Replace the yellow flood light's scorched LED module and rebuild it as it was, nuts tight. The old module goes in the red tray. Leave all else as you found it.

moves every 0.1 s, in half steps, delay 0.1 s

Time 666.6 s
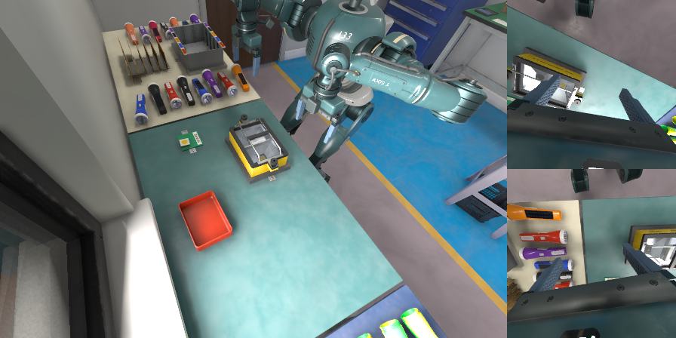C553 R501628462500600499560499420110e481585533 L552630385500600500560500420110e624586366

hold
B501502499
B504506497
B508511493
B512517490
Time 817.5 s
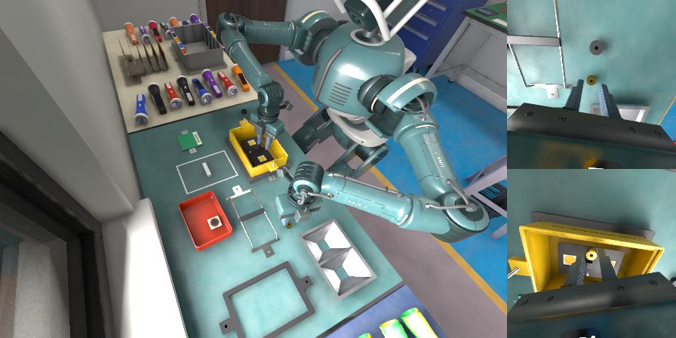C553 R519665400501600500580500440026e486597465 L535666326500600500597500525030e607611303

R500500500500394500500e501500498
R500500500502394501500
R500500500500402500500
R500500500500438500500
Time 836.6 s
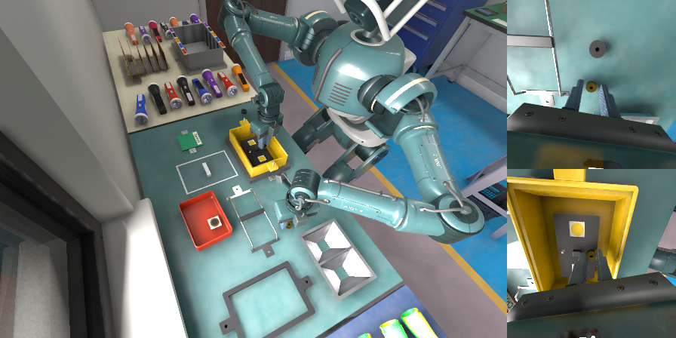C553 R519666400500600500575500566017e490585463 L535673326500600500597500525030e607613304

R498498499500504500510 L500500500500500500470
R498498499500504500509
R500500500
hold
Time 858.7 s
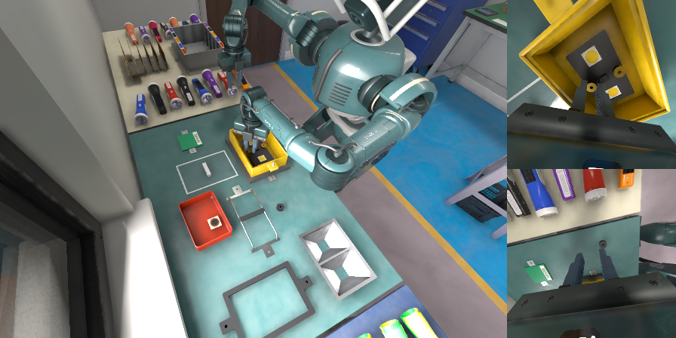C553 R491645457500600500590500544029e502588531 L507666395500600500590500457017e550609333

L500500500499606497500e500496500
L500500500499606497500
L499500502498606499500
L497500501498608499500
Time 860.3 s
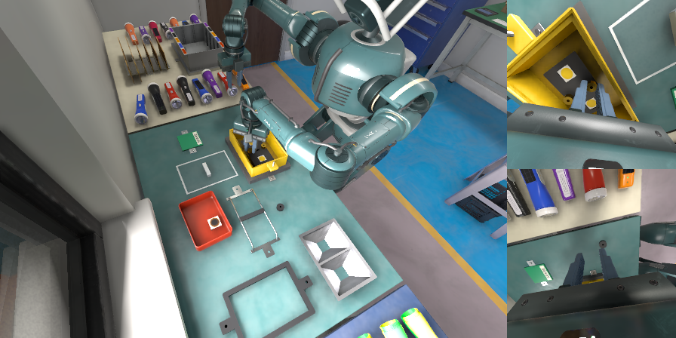C553 R491645457500600500590500544029e502588531 L507666394500600499411500545017e549608333

L500500504501606498500
L501500503501606498500
L501500503501606498500e497494501
L501500503499606497500
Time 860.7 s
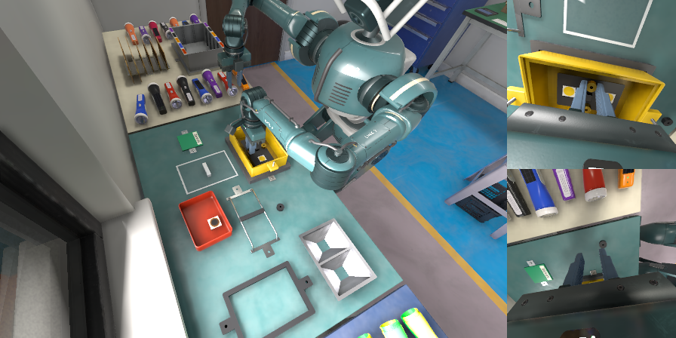C553 R491645457500600500590500544029e502588531 L507666394500600500469500595017e550608332

L501500503499608497500
L501500503499608497500
L501500503498608499500
L499498502500602500500
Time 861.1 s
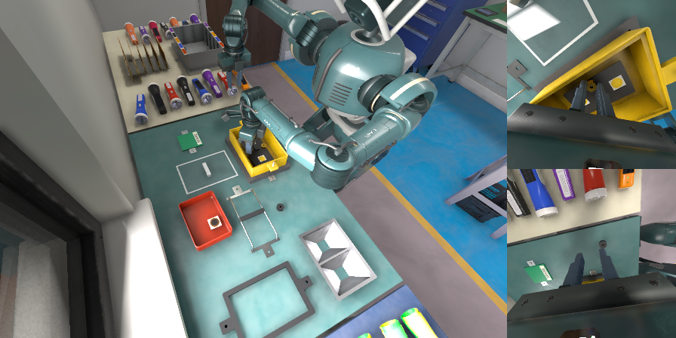C553 R491645457500600500590500544029e502588531 L507666395501600500544500590017e549608333

L501498503500568500500e498494499
hold
L501498503500510500500
hold
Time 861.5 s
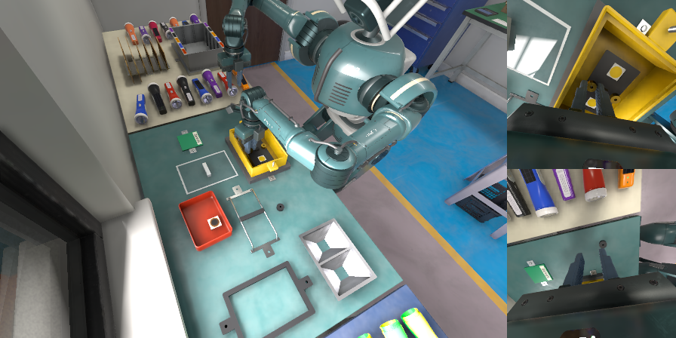C553 R491645457500600500590500544029e502588531 L507666394500600500574500568017e549607333

hold
L501498503500506500510
L501498503500506500509
L500500500
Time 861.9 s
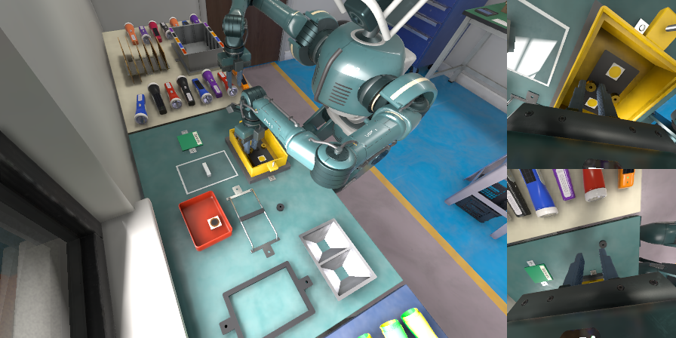C553 R491645457500600500590500544029e502588531 L507666395500600500575500566026e549607333

hold
L498500499500476500500
L500500500500430500500
L500498500500400500500
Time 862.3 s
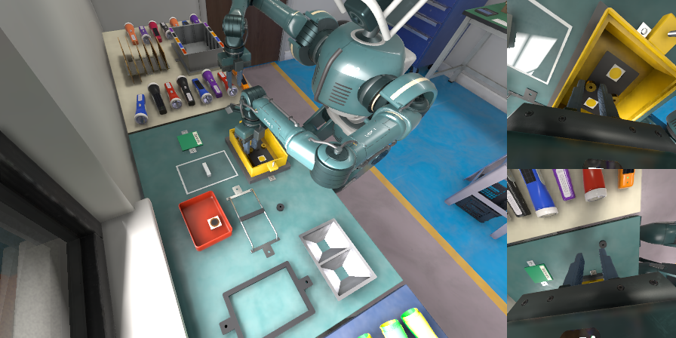C553 R491645457500600500590500544029e502588531 L507666395500600500566500575026e549607333

L500498500499390502500e501496498
L500500500499388502500
L500500500502388501500
L500500500502388501500e501500498
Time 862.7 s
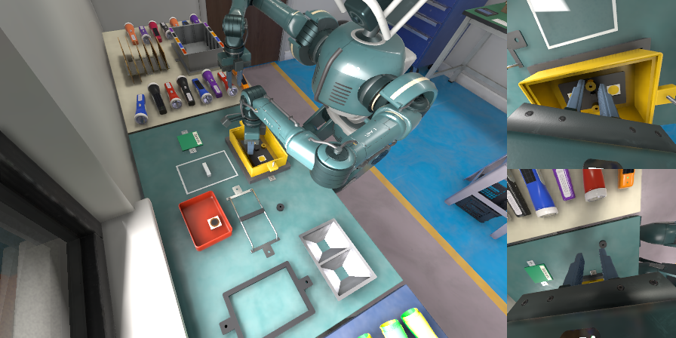C553 R491645457500600500590500544029e502587531 L507666395500600500491500600026e549607333

L501500498500388500500
L500500500500414500500
L500500500500458500500
hold
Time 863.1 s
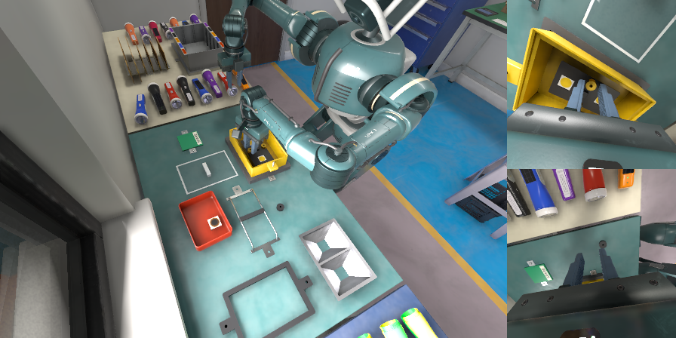C553 R491645457500600500590500544029e502588531 L507666395500600500429500571026e549608333

hold
L498502499500500500500
L499504497500500500474
hold
hold
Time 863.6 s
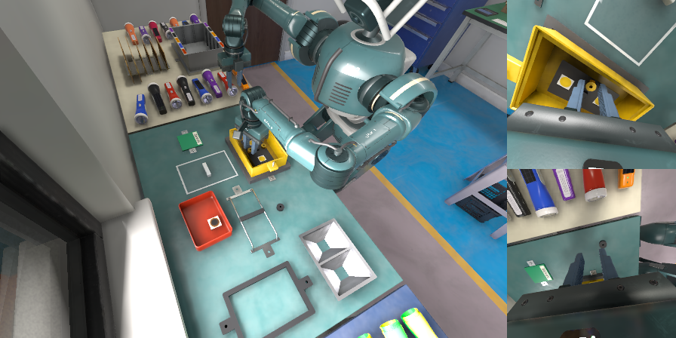C553 R491645457500600500590500544029e502587531 L507666395500600500428500569025e549608333

hold
L500500500500508500500
L500500500500546500500
L500500500500588500500e497492501
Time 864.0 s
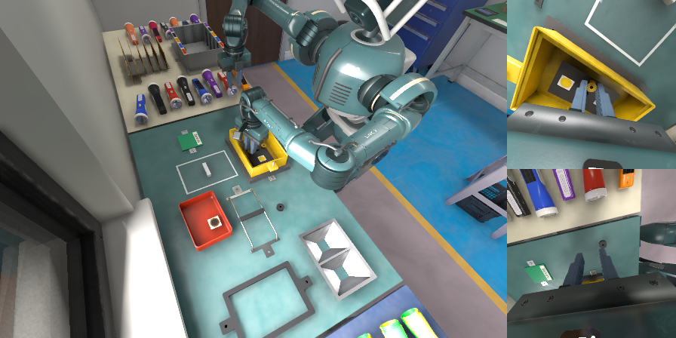C553 R491645457500600500590500544029e502587531 L507666394500600500429500571017e550608333

L499500502500612500500
L500500500498618499500
L502500501498620499500
L502500501500620500500
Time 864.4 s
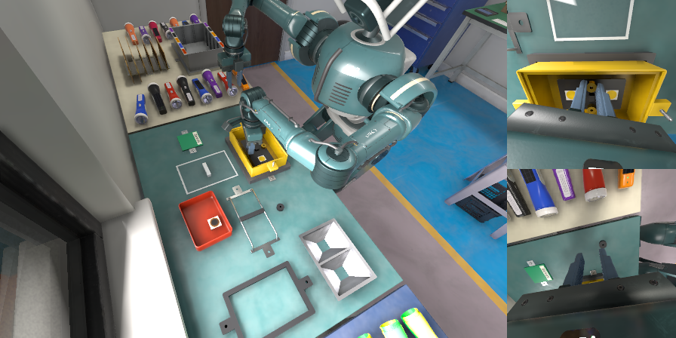C553 R491645457500600500590500544029e502588531 L507666394500600500490500600018e549608333

L500500500501620498500e498496499
L500500500499610497500
L500500500498572499500
hold
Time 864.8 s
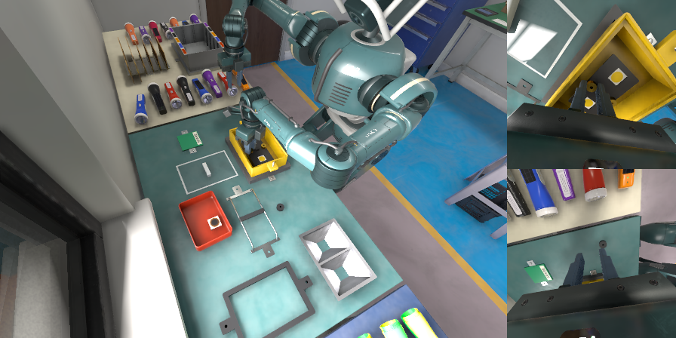C553 R491645457500600500590500544029e502588531 L507666395501600500566500575018e549607333

hold
L500500500500506500500
hold
hold
L500500500500506500510
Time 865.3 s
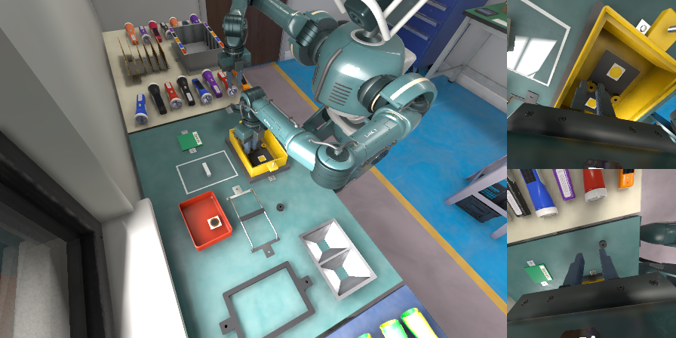C553 R491645457500600500590500544029e502588531 L507666395500600500574500567018e549608333

L500500500500506500508
hold
hold
L500488500500494500500
